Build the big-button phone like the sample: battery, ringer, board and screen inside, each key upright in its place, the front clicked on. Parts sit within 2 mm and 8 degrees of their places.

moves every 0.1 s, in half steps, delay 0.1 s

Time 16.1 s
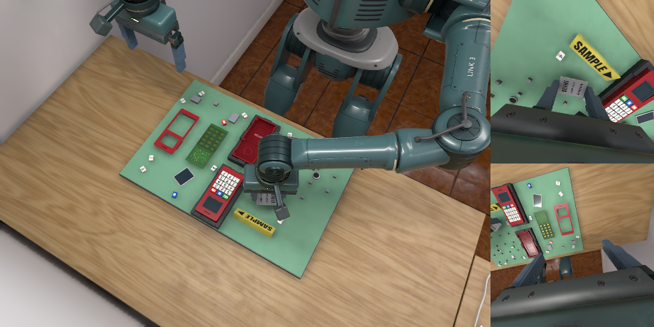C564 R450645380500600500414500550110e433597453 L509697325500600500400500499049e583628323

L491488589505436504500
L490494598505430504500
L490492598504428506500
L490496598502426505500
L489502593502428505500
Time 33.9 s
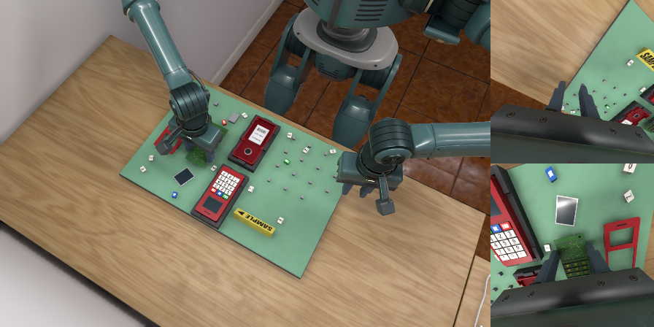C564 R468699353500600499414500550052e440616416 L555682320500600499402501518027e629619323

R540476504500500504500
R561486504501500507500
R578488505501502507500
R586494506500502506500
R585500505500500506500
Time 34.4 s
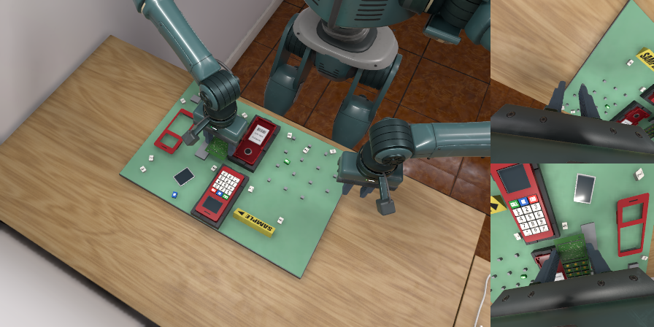C564 R486693354494600499414495551052e446610409 L555682320500600499402501518027e629618323

R568504504500500506500
R549508503500500504500
R525512502
R506514500
R500512500
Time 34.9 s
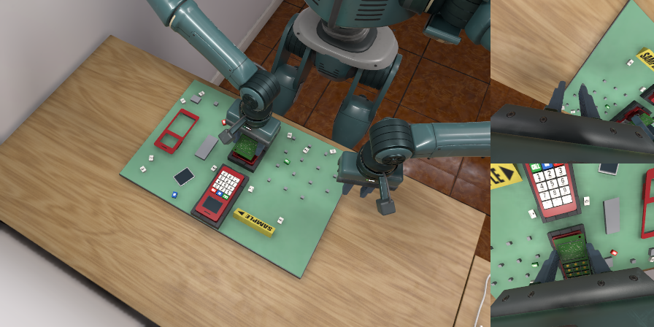C564 R498696355491600499414493551052e452610401 L555682320500600499402501518027e629618323

hold
hold
R500500500
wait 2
R500506500
R501512498
R503510499
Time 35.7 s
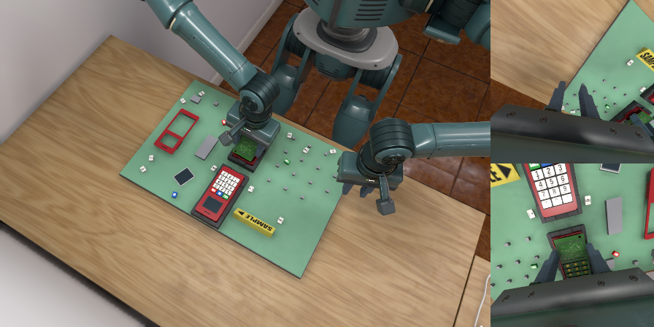C564 R498697355491600499414493551052e452612401 L555682320500600499402501518027e629618323

R502504501
R503502503
R502502505502500501500
R503502503503500499500
R501504503506500496500
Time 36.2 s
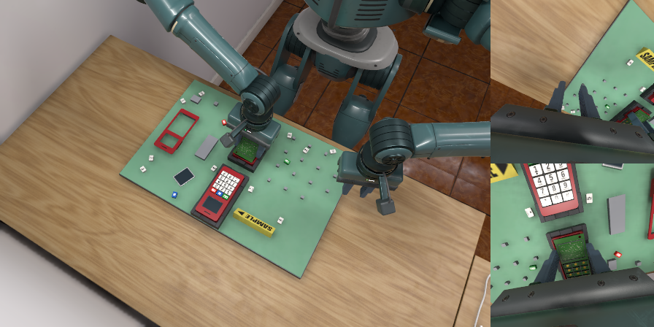C564 R498698355491600500414492551052e452612401 L555682320500600499402501518027e629618323

R502504501
R502502501503500497500e503498497
R503500499
R504500495
R504502495499500497500
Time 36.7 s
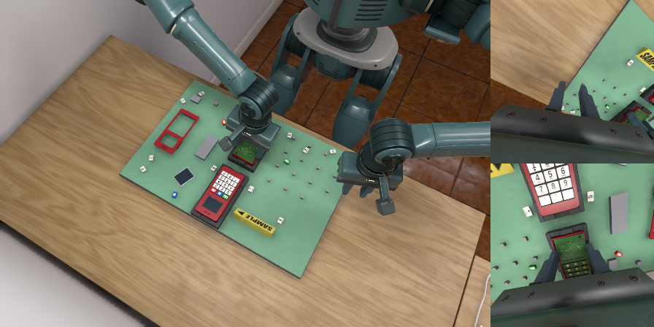C564 R499699355493600503414493551052e453613400 L555682320500600499402501518027e629618323

R501502498496500494500
R501502498494500489500
R501502498494500489500
R500502500496500494500
R500500500
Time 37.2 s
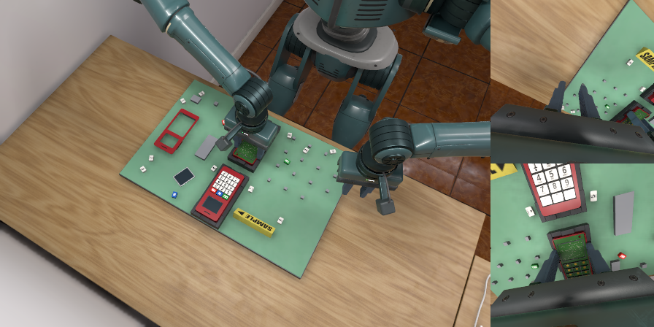C564 R499700355500600499414500551052e449614403 L555682320500600499402501518027e629618323

hold
hold
R500500500500500500510
R500500500500500500507
hold
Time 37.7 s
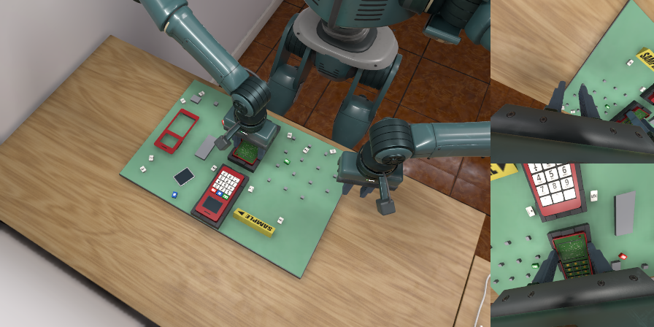C564 R499700355500600499414501551061e449614403 L555682320500600499402501518027e629618323

hold
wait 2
R500490500
R496480498500504500494
R483482493500522500500
R468490489500544500500
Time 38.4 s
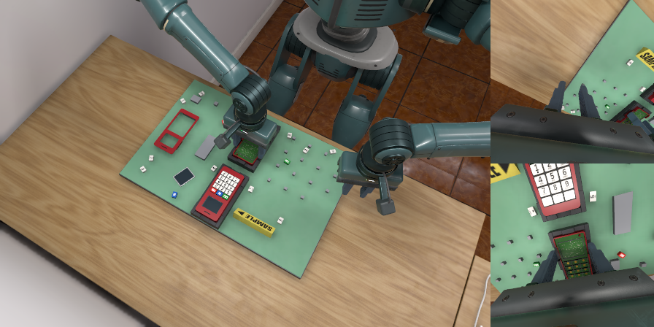C564 R498697355500600499416501554053e449612404 L555682320500600499402500518027e629618323

R449494481500570500500
R435494475500590500500
R430496471500600500500e490496513
R430500471500600500500e494494508
R427502472500600500500
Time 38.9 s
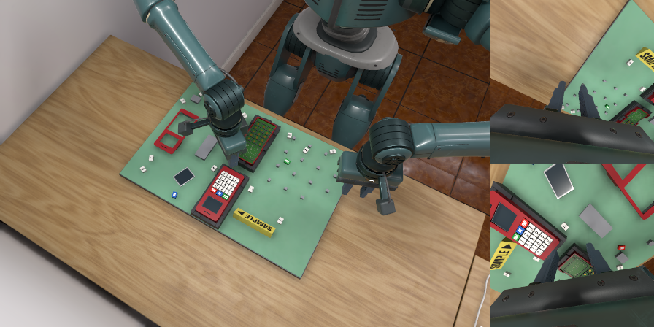C564 R482695348500600499478501597053e446612408 L555682320500600499402501518027e629618323

R427506472500600500500
R429514473500600500500
R432520471500596500500
R445518477500578500500
R461514484499556502500
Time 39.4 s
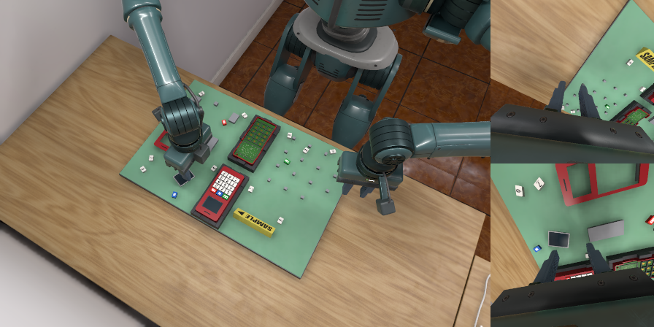C564 R462699341501600499565500576053e445616408 L555682320500600499402501518027e629618323

R480508492499530502500
R494504498
hold
hold
hold
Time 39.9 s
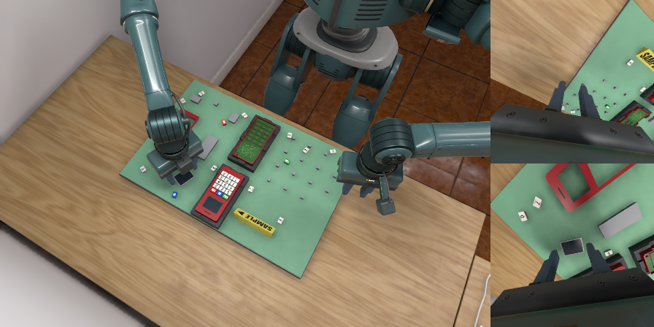C564 R458700339500600499578501562053e445617408 L555682320500600499402501518027e629618323

hold
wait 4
R500514500
R500526500
R499524502
R500512500
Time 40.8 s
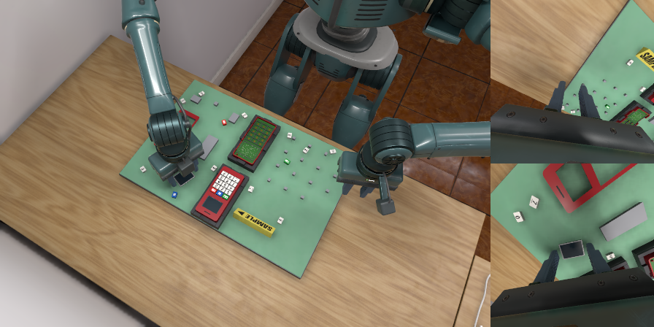C564 R458704339500600499578501562053e445619407 L555682320500600499402501518027e629618323

hold
R500502500500500500488
hold
R500500500
hold
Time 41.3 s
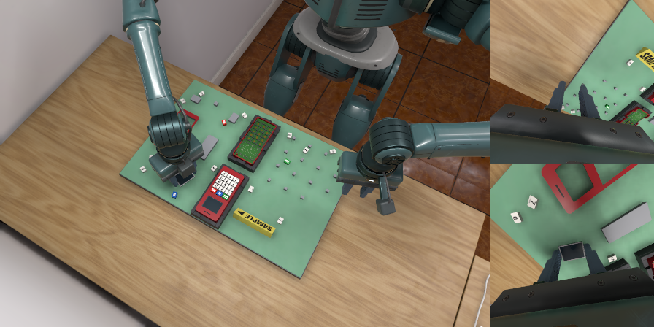C564 R458705339500600499578501562043e446619407 L555682320500600499402501518027e629618323

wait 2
R500490500
R504480502500502500500
R518472508498516499500e498472506
R537468515497534501500
R562468524497556501500
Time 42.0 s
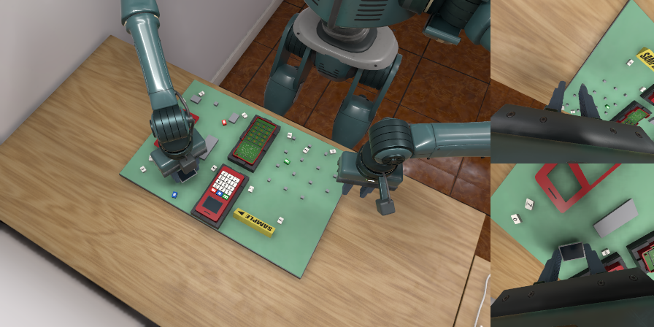C564 R463699341499600498586502551043e445614409 L555682320500600499402501518027e629619323

R580472531496572500500
R585484535496576500500
R588496534496578500500
R588500534495580502500
R584500533494578504500
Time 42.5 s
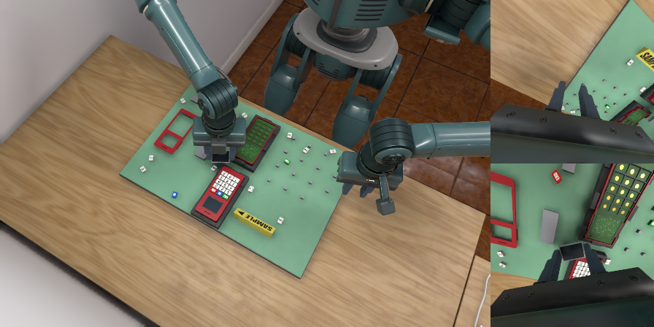C564 R486695350496600494598503483043e449605406 L555682320500600499402501518027e629619323

R569502527497564503500
R549506518497544501500
R524508510498524499500
R507508503500508500500
R500508500
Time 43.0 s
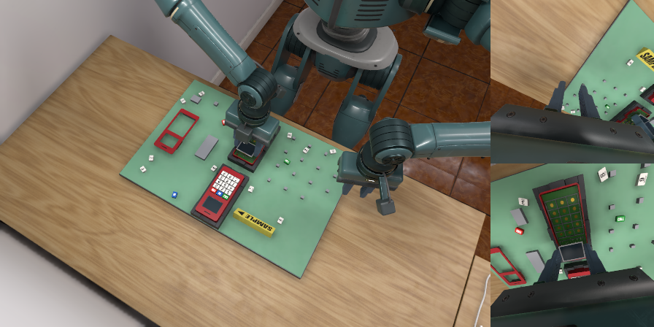C564 R498697355493600494586503449043e454604401 L555682320500600499402501518027e629619323

Re503496497
hold
hold
R500502500
hold
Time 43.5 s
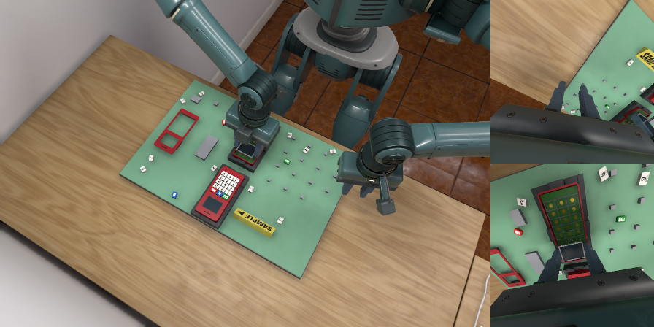C564 R498698354493600494586503449043e454603401 L555682320500600499402501518027e629618323

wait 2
R500502500
R500506500
R500506500
R499504502
R501502503
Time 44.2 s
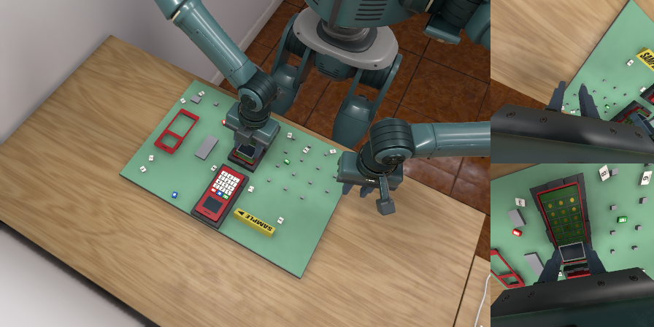C564 R498699354493600494586503449043e454604400 L555682320500600499402501518027e629618323

R502502505
R502502505505500498500
R503504503511500494500
R502504501511500494500
R502502501508500497506
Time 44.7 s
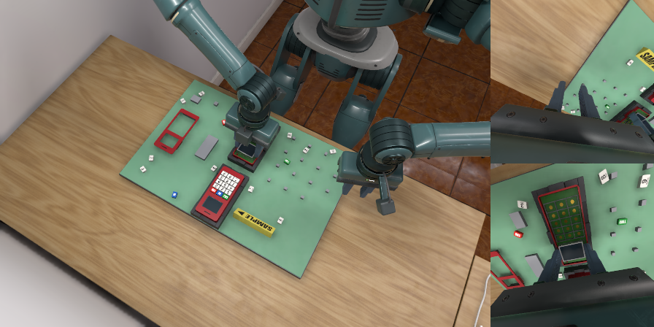C564 R498699355496600499586503449043e454605400 L555682320500600499402501518027e629618323

hold
hold
R503502497498500495500
R504502495495500491500
R505500493
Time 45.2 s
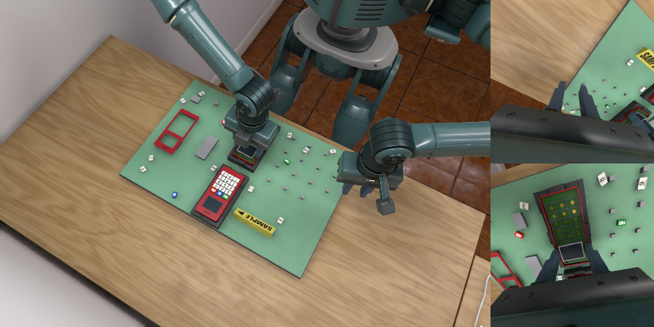C564 R499699355499600500586501449049e453606401 L555682320500600499402501518027e629618323

R507498494
hold
hold
R498500499
R496502500
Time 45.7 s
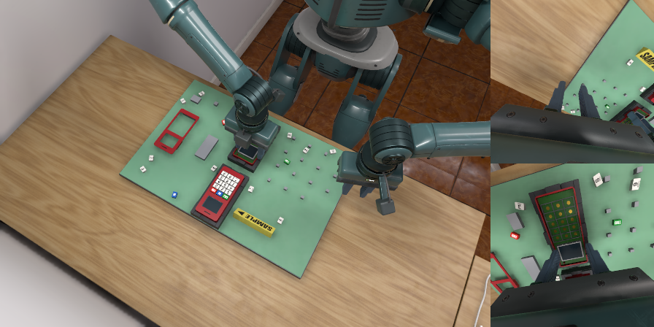C564 R499699354500600499586500449049e453606401 L555682320500600499402501518027e629618323

R497502503
R499500502
hold
hold
R500490500
R497484503500502500474
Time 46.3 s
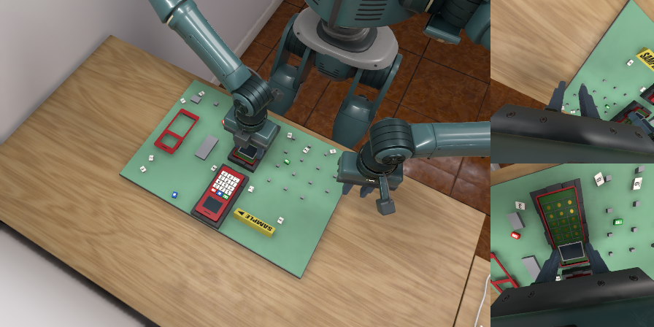C564 R499699354500600499586499449049e453606401 L555682320500600499402501518027e629618323

R489486515500514500500
R481492531500528500500
R466496551500544500500
R456498564500556500500
R454504569501562498500
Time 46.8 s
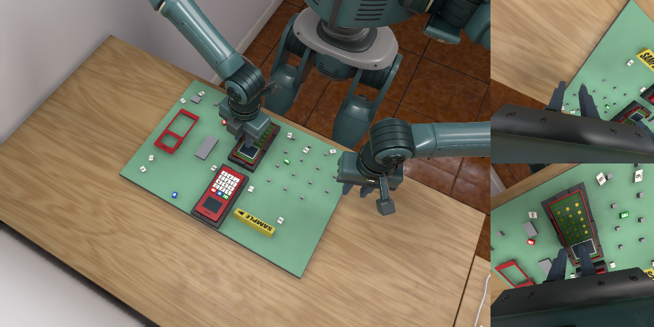C564 R493696363500600499570499428023e446602411 L555682320500600499402500518027e629618323

R454510568501560498500e454520569
R464514554500548500500e456534564
R473516539502536501500e470534546
R485512520502520501500e486518522
Re494508508
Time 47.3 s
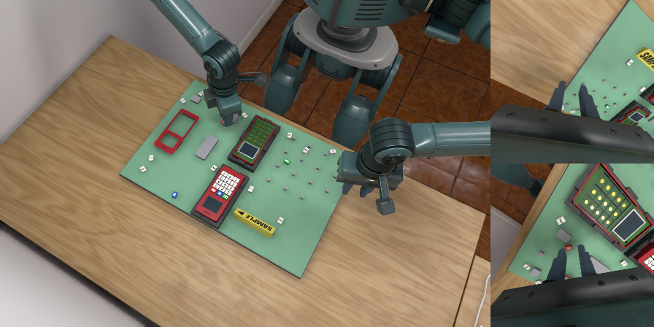C564 R483699378500600499531499405023e436608426 L555682320500600499402501518027e629618323

hold
hold
hold
R500516500500498500500
R500528500
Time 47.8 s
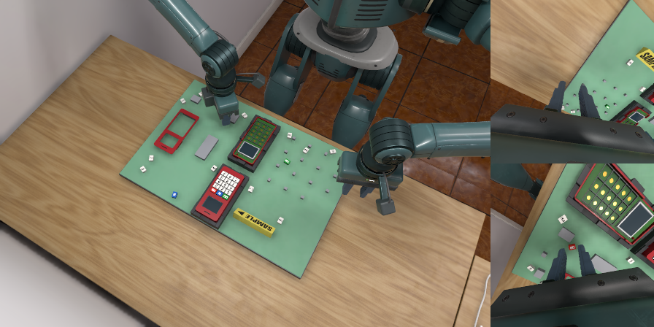C564 R483700378500600499531499405023e436610425 L555682320500600499402500518027e629618323

R500524500500498500500
R500512500
hold
R500500500500500500488
hold
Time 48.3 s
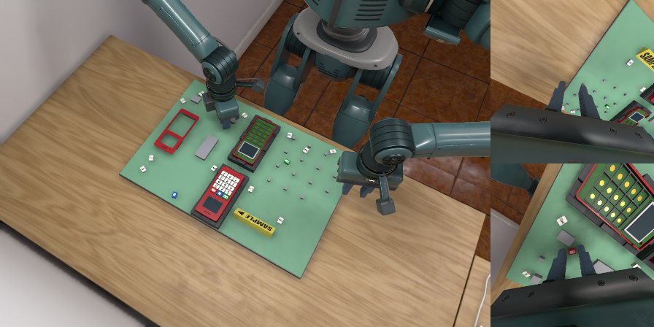C564 R483704378500600499532499405019e436612424 L555682320500600499402501518027e629618323

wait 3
R500500500500500500497
hold
hold
R500486500
R502472496500496500500
R514464486500480500500
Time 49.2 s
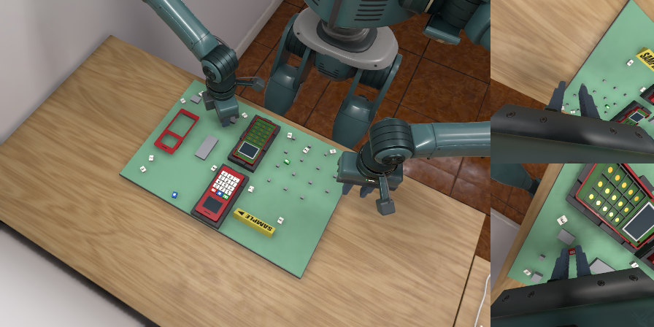C564 R483701378500600499533499406014e436610425 L555682320500600499402501518027e629618323

R531464472500460500500
R552476454502434501500e534482438
R565490443500420500500e545492423
R558494449500428500500e543502433
R541498465500448500500e532504455
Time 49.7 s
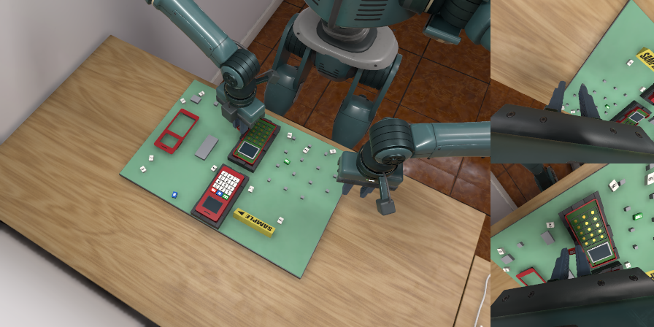C564 R496695366500600500579500439014e445607410 L555682320500600499402501518027e629618323

R521502481498472499500
R505506493
R498506499
hold
R500502500
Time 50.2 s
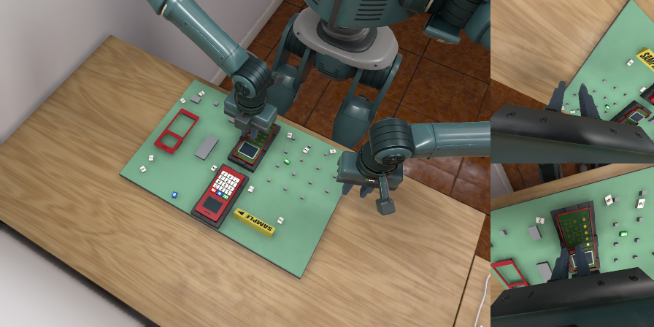C564 R499696363500600499586499450014e447608407 L555682320500600499402501518027e629618323

hold
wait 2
R499506502
R499510502
hold
R500502500500500500506
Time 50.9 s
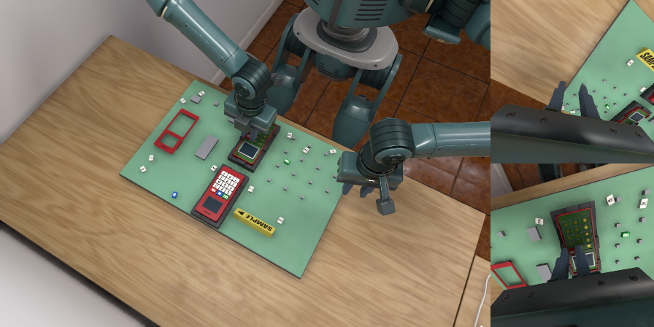C564 R499697364500600499586499449014e447609407 L555682320500600499402501518027e629618323

hold
hold
hold
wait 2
R500490500
R497484497
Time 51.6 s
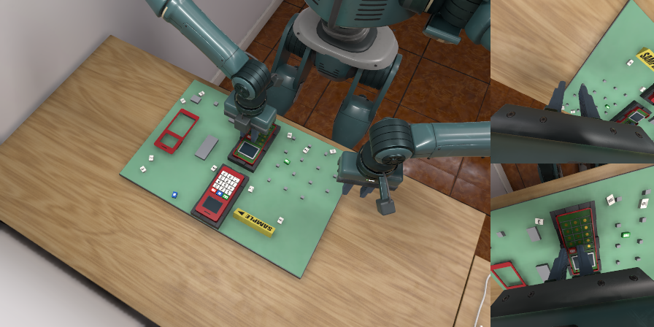C564 R499697364500600499586499450020e447608407 L555682320500600499402501518027e629618323

R484486487500496500500
R464490472502494501500
R443492455502490501500
R428492439500486500500
R421494435500486500500
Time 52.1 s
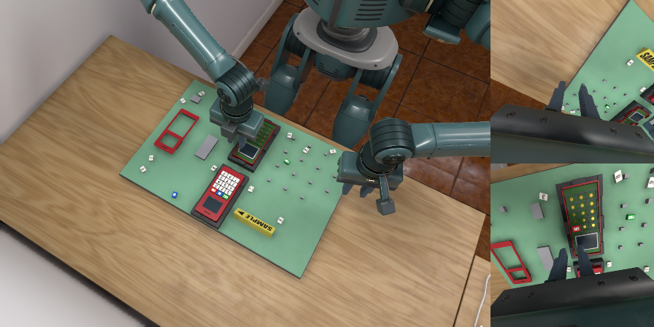C564 R487694354500600500590500456020e445609409 L555682320500600499402501518027e629618323

R419500436500486500500
R419506436500486500500
R421512435500486500500
R421518435497486501500
R424522438497486501500
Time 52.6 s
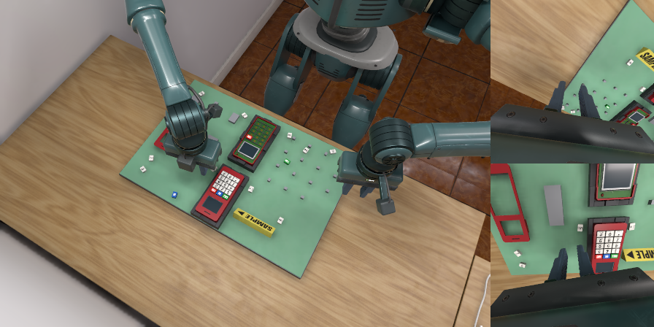C564 R464696336500600500595500468020e448617405 L555682320500600499402501518027e629618323

R437520448499488502500
R455514462499492502500
R476508479
hold
R501502498
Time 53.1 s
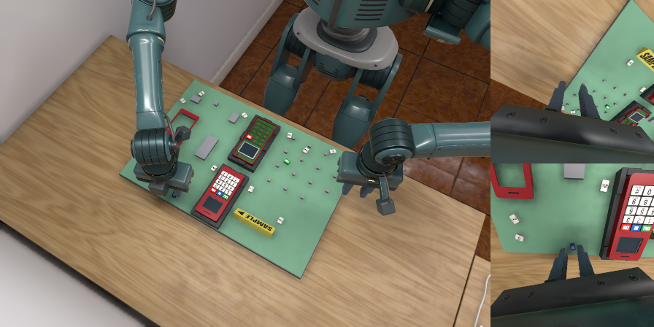C564 R453699328499600500597501474020e452622400 L555682320500600499402501518027e629618323

hold
hold
hold
R499514502500506500500
R499526502500512500500
R500522500
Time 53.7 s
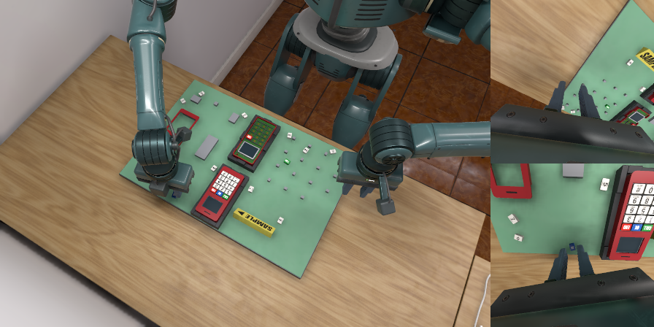C564 R453701328499600499596501471020e453624399 L555682320500600499402501518027e629618323

R500512500
hold
R500502500498500499489
hold
hold
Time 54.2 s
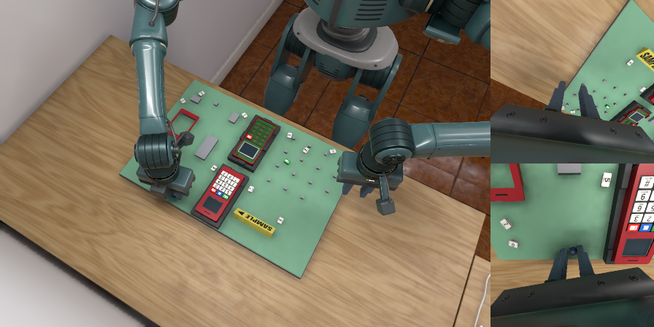C564 R453704328499600499595500469013e453625399 L555682320500600499402501518027e629618323

hold
hold
R500498500500500500497
hold
hold
hold
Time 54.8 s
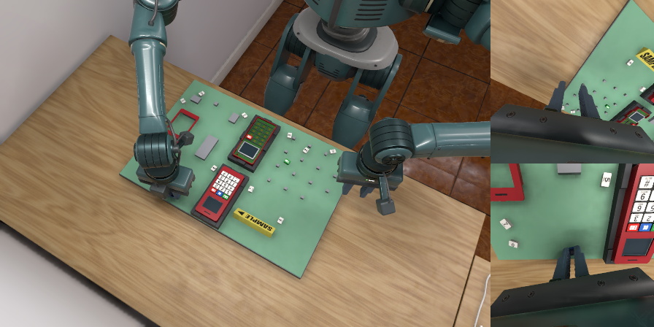C564 R453704328499600499595500469009e452625399 L555682320500600499402501518027e629618323

R500492500
R504484502500498500500
R519480512500486500500e490476509
R539480527502470501500
R559474544502450501500
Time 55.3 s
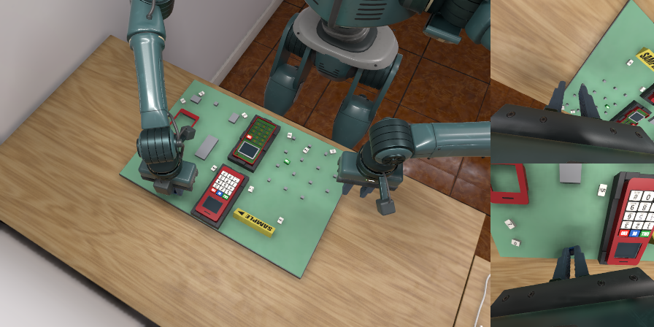C564 R458700330499600499598501480009e450620402 L555682320500600499402500518027e629618323

R578470557501436498500
R585474561501430498500
R589486563500430500500
R587492562500430500500
R587496562502430501500e501482503
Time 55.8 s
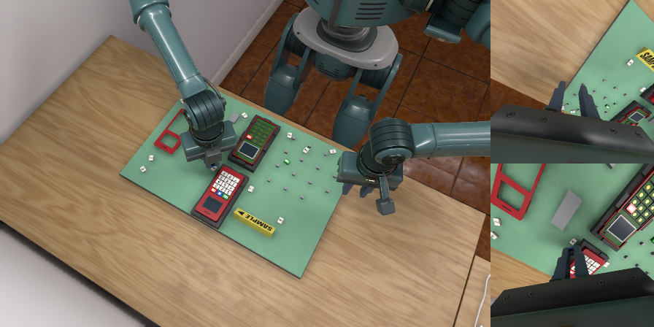C564 R481694347500600499590501544009e445613408 L555682320500600499402501518027e629618323

R587500560502430501500e510484491
R585502557501432498500
R567504547501444498500
R548506535500462500500
R525506517500480500500
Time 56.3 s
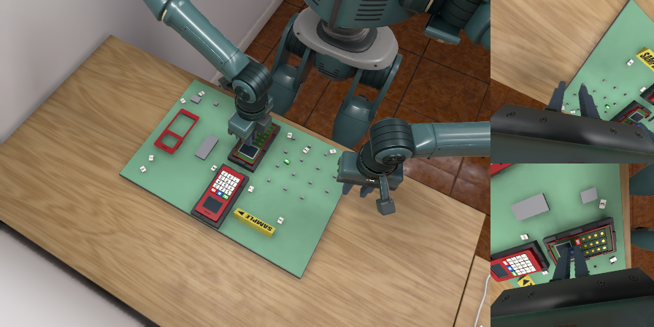C564 R500695360500600499555501584009e447611406 L555682320500600499402501518027e629618323

R509508504503494499500
R500506500
R498504499
hold
hold
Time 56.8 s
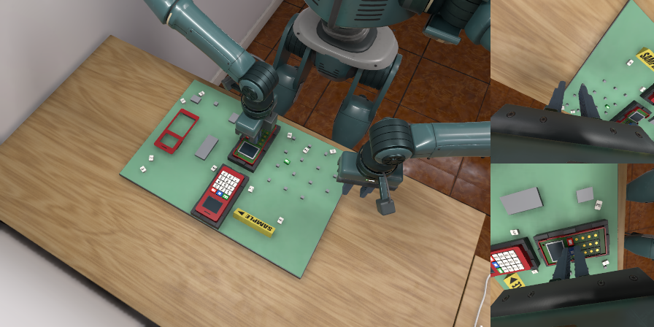C564 R502696361500600500550500586009e448612405 L555682320500600499402501518027e629618323

hold
R500506500
R500508500
R500506500
R500502500498500499507
hold
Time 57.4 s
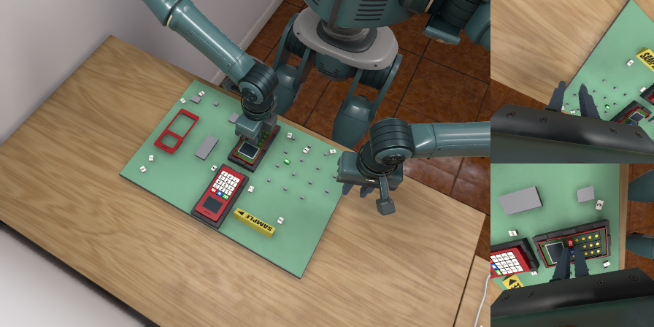C564 R502697361500600499551501586014e448613405 L555682320500600499402501518027e629618323

hold
hold
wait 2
R500492500
R496484498500500500503
R478486495500504500500
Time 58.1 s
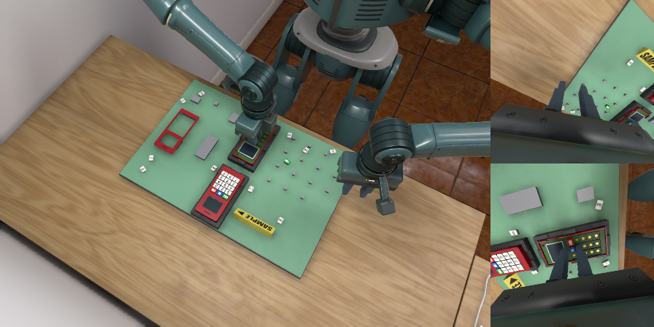C564 R502696361500600499551501586019e448612405 L555682320500600499402501518027e629618323

R454490490500508500500
R425492482500512500500
R406492476500514500500
R398494475502516501500e476496538
R398496475502518501500
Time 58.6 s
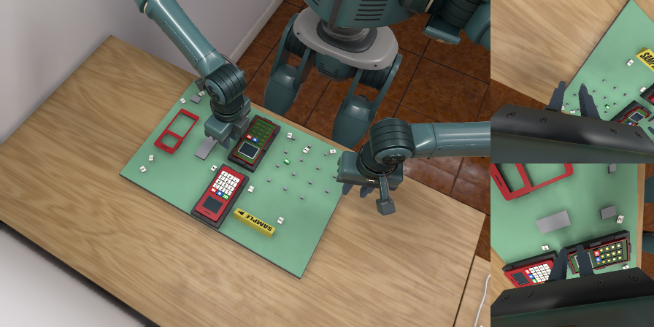C564 R481693356500600499560500580019e441611414 L555682320500600499402501518027e629618323

R397500472499518502500
R398506475500516500500
R398510475500516500500
R400514475499518502500
R398518475499518502500
